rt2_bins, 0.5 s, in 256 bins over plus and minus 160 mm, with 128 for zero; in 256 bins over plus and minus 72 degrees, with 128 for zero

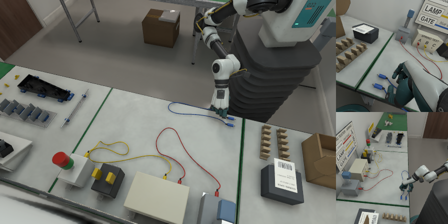R 242 -256 853, 14 32 -94, 92 -40 1, 10, tips 18 29 106, 17 65 108, 7 44 74, -10 40 66, -22 39 59. Base. Camera 704 -566 1587, -55 3 -83, 6 100 0

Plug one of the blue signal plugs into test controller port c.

0 125 135 119 125 130 135 227 128 128 128 128 128 128 128 128 128 128 128 128 128 128 128 128 128 128
